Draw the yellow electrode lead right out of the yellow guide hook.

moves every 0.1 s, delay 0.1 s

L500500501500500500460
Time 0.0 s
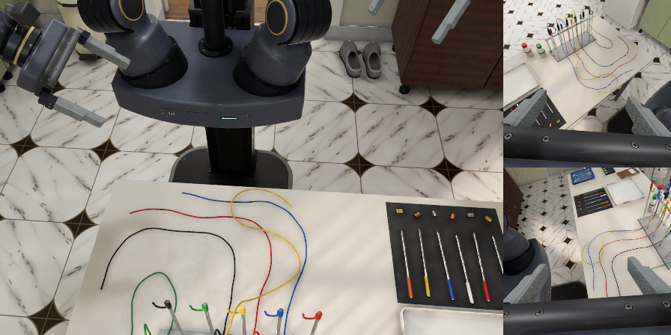C553 R445625378580559493481513403110e392561455 L561610400451568446430507572110e530561482

L498502495500500500460
R500499501 L494505485499499500460
L490510474499498500500
L487514465498497499460
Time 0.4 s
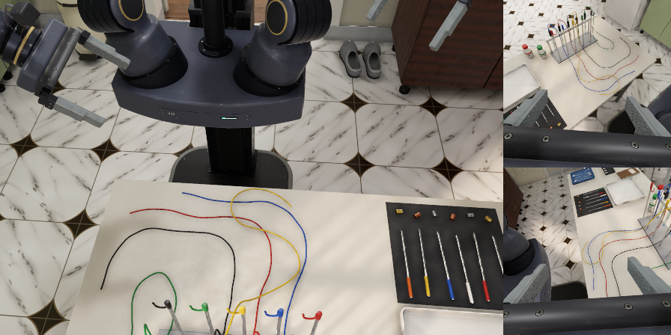C553 R445625378580559493481513403110e392561455 L559612396451568445430507571100e531561481

L484516459498496499460
L482517457498494500460
L480518457497494500472
L478518458497494500500
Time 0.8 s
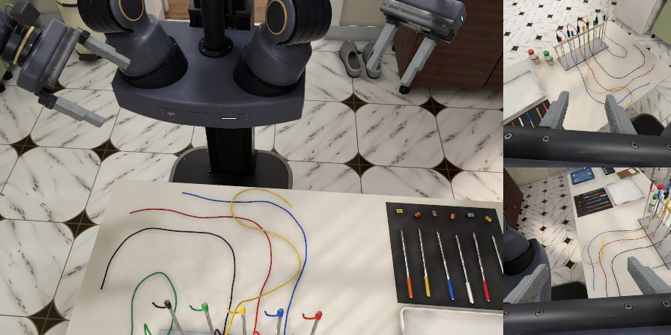C553 R445625378580559493481513403110e392561455 L552619377455567440425509566043e536560476

L476519458498494500500
L476519460498494501500
L475520460498494501500
L474521462499494501500
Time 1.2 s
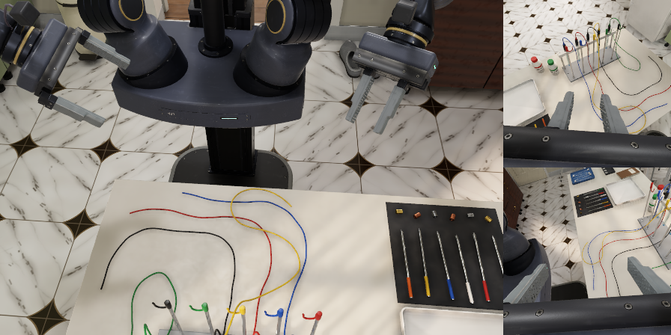C553 R445625378580559492481513403110e392561455 L541628359460565435420510559036e543559467

L472522463499493502500
L471522465499493502500
L470524467500493502500
L469524468501492502500
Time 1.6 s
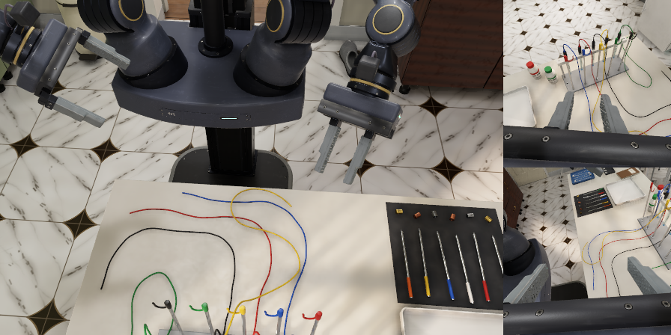C553 R445625378580559492481513403110e392561455 L529638343465564431415508551036e551559452

L468526470501492502500
L468526472501492502500
L467527473502491501500
L467527476503491501500
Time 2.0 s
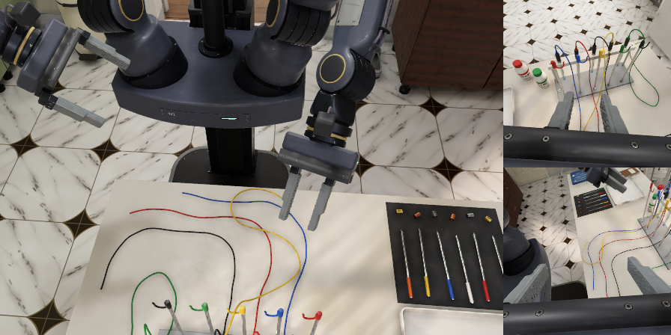C553 R445625378580560492481513403110e392561455 L516650329471565429409504541036e554563431

L468528480504491501500
L470528482505492501500
L473523486504494500500
L481517491502496500500
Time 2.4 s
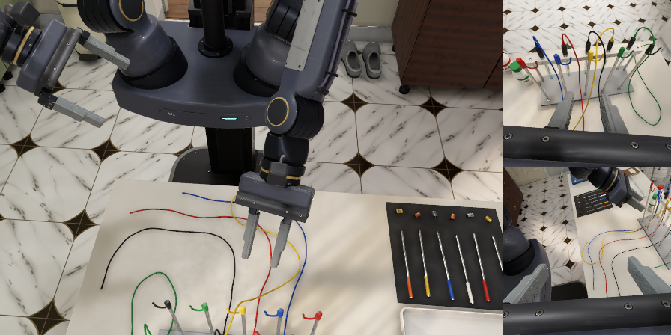C553 R445625378580560493481513403110e392561455 L502663320479569431405500530036e537565413

L490509495501497500500
L496503499
hold
hold
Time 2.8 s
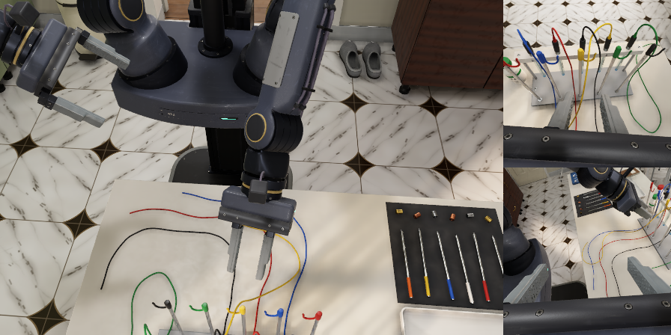C553 R445625378580559493481513403110e392561455 L498666318481570431404500526036e528567407

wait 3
L501499501
hold
L501499502
hold
hold
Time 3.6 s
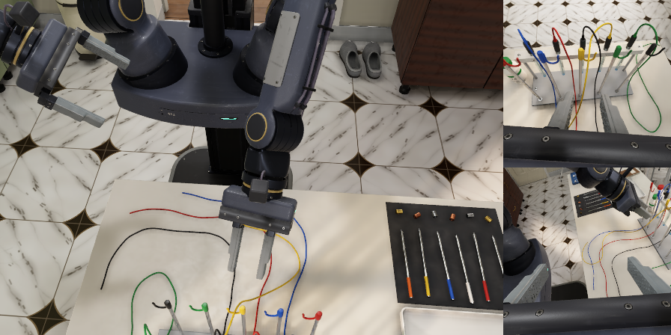C553 R445625378580559493481513403110e392561455 L498666318481570432404500526036e529567407

L500506496
L499514492
L499520489
L499522488
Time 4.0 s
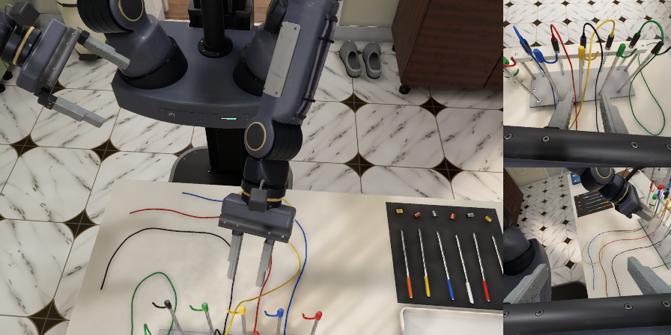C553 R445625378580559493481513403110e392561455 L497670316481570432404500526036e530569404

L499523487
L499522488
L499517491
L499510494
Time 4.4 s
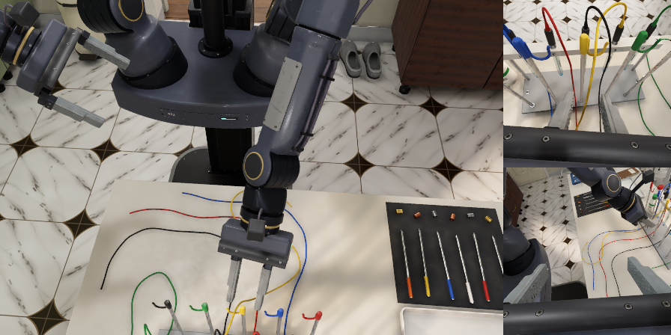C553 R445625378580559493481513403110e392561455 L497681310482571432404500526036e532577394

L500504498
L500500500
hold
hold
L500500501500501500464
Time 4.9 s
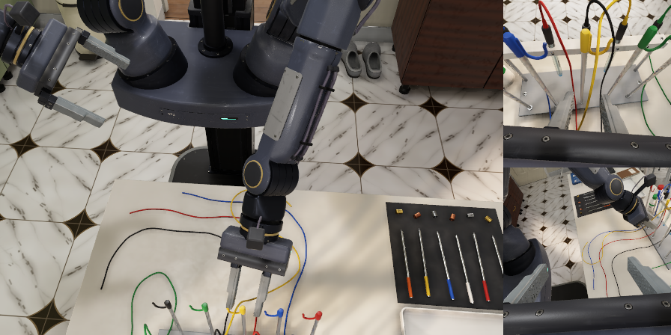C553 R445625378580559493481513403110e392561455 L497682309481570431404500526036e533580391

hold
hold
hold
hold
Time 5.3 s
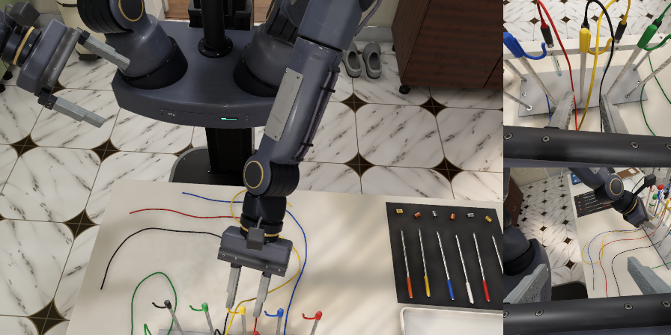C553 R445625378580559493481513403110e392561455 L497683309481570432404500527032e533580391

hold
hold
hold
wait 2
L500488501
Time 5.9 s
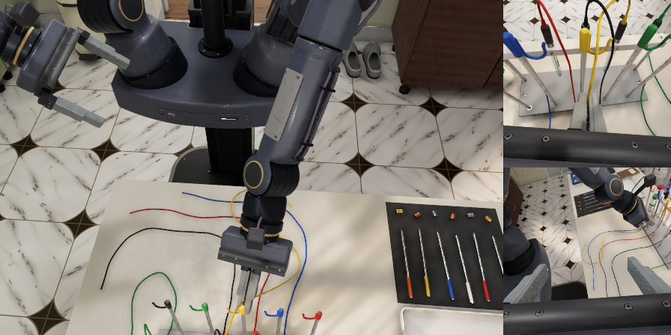C553 R445625378580559493481513403110e392561455 L497683309481570432404500527001e533580391

L499477501
L494469502500499501500
L488468502
L477474502
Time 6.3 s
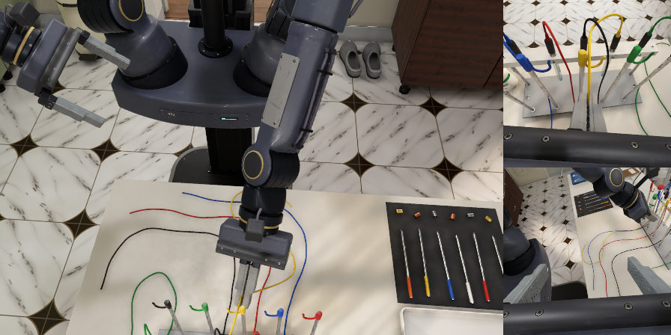C553 R445625378580559493481513403110e392561455 L496675309481570432404500527001e528575396

L469485502
L471494502
L480498502
L489500502
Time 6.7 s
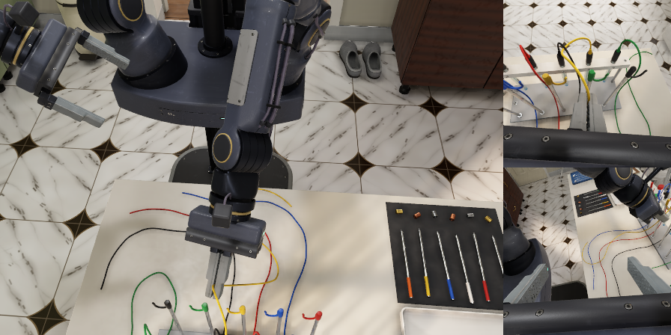C553 R445625378580559493481513403110e392561455 L484667309481570432404499526001e511571403

hold
hold
L501499501
L502500501
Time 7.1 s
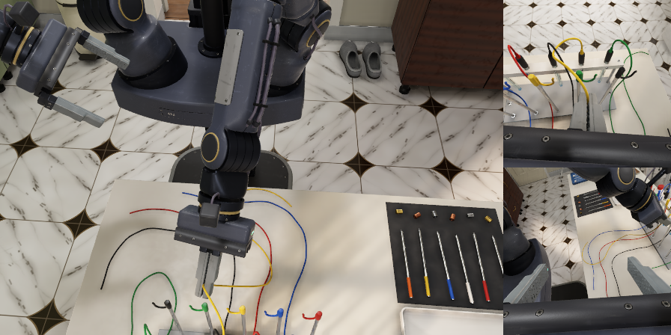C553 R445625378580559493481513403110e392561455 L481667310481570432404499526001e508571404

L505508501
L509518500500500499500
L508528500e523515476
L504535501e524521471
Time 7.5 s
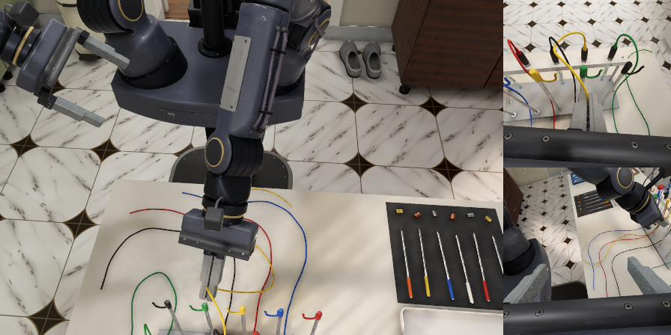C553 R445625378580559493481513403110e392561455 L483671309482571432404500526001e512573400

L502538501e521525470
L500539501e517528472
L500537501e513529474
L501534501e510528478
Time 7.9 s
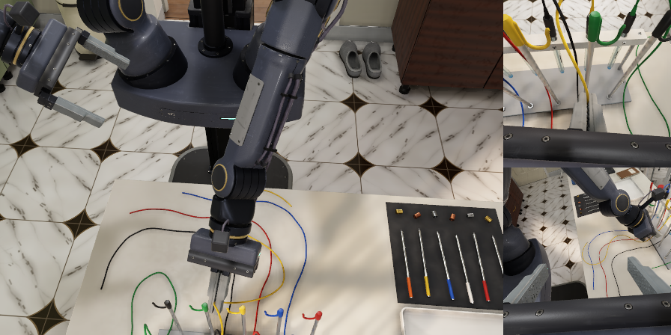C553 R445625378580559492481513403110e392561455 L484688309482571432403500526001e521583387

L501528502e507523483
L500518501e504516489
L500507501e502508494
L501502501e501503498
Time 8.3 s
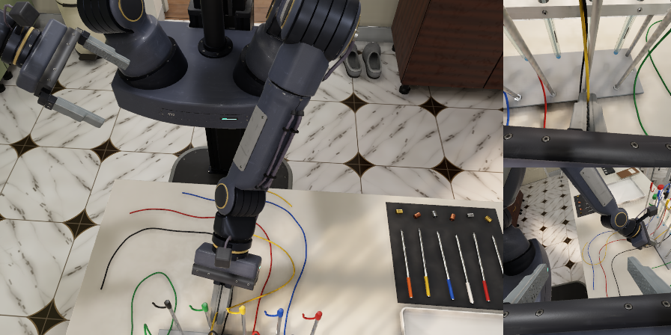C553 R445625378580559493481513403110e392561455 L484700309482571432404500526001e524593380

Le500501500
hold
L500499501500501500540
L500499501500501500540
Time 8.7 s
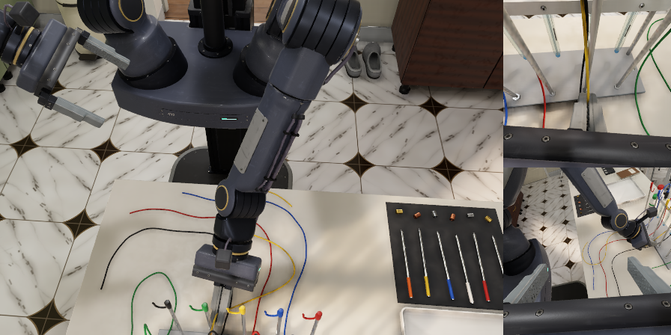C553 R445625378580559493481513403110e392561455 L484701309482571432404500526001e524593380

L500499501500500500540
L500499501499500500540
L500499501499500500531
L501500501
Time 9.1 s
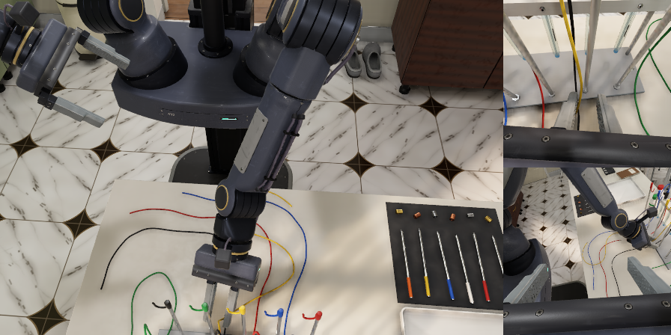C553 R445625378580559493481513403110e392561455 L484701309481570431404500527034e525594380

hold
hold
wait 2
L500497502
L501490507
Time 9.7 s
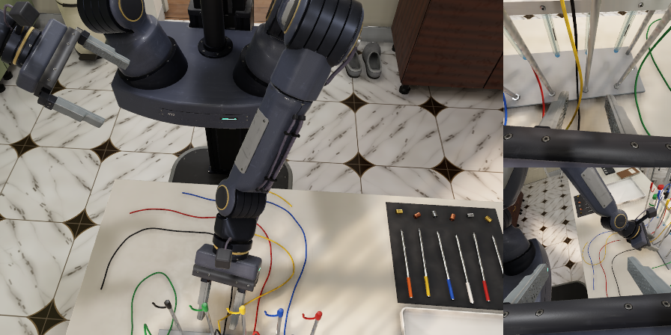C553 R445625378580559493481513403110e392561455 L484701309481570431404501527050e525594380

L501481514
L502470522e499471521
L503463527e499464529
L502459529
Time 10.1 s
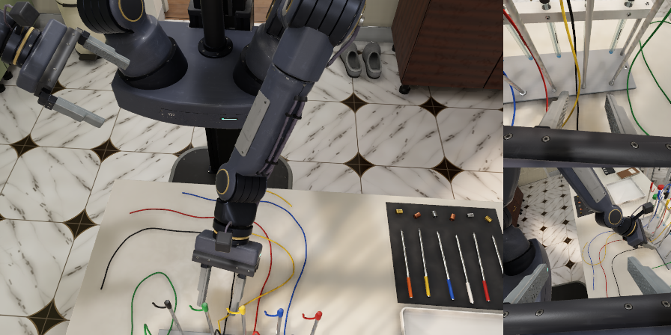C553 R445625378580559493481513403110e392561455 L485693315481570431404501527050e525586385

L502458531
L503458531
L503464527
L502471521
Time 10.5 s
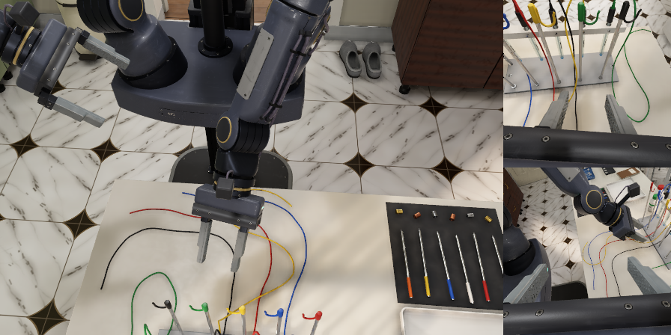C553 R445625378580559493481513403110e392561455 L485675328481570431404501527050e526570402

L501481514
L501490507
hold
L500499501
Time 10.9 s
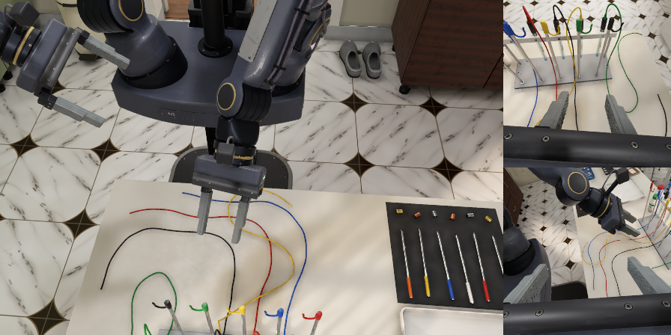C553 R445625378580559493481513403110e392561455 L486666334481570431404500527050e526564413

hold
L500499501500500501500
hold
hold
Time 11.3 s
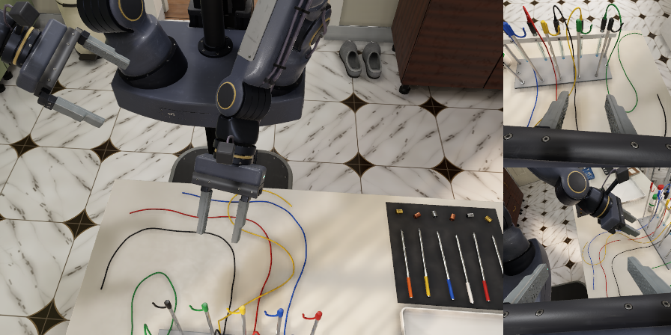C553 R445625378580559493481513403110e392561455 L486666334481570431404500527050e527564413

hold
hold
hold
hold
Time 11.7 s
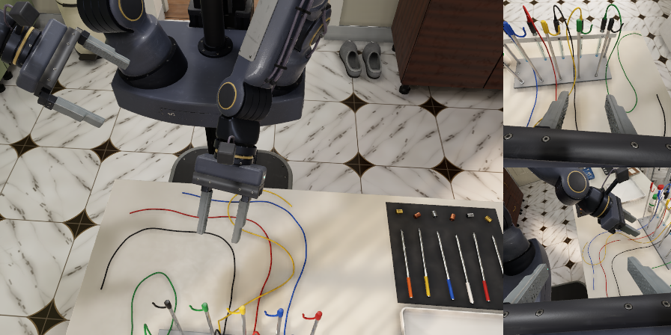C553 R445625378580559493481513403110e392561455 L486666334481570431404500527050e527564413

hold
hold
hold
hold
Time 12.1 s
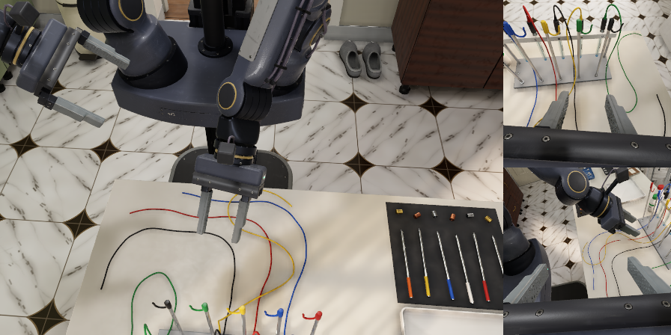C553 R445625378580559493481513403110e392561455 L486666334481570431404500527050e527564413

done
